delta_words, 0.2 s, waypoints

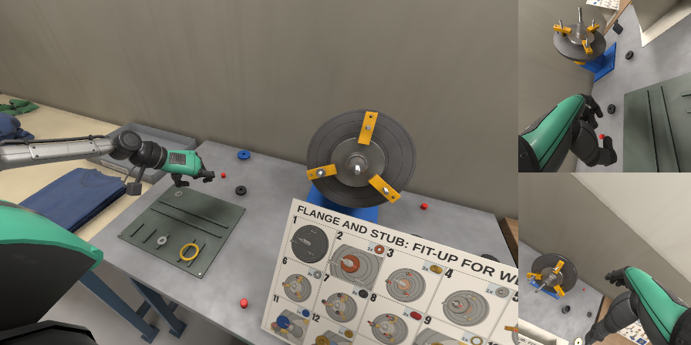R 336 -30 266, 0 100 0, 43 0 90, 96, tips 15 -12 123, 21 106 124, 4 106 125, -13 107 122, -28 104 102. L -189 454 481, 5 94 33, -99 10 -14, 23, tips 17 -20 106, 17 -74 107, 6 -44 74, -10 -40 66, -22 -39 60. Base. Head 26 39. Camera 564, -1 65 76, 100 1 0

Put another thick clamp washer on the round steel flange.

R right 0 L left 41 down 29 away 24 tipnear 7 ccw 6t500500500i499500500m500500500r500500500l500499499 B500500500
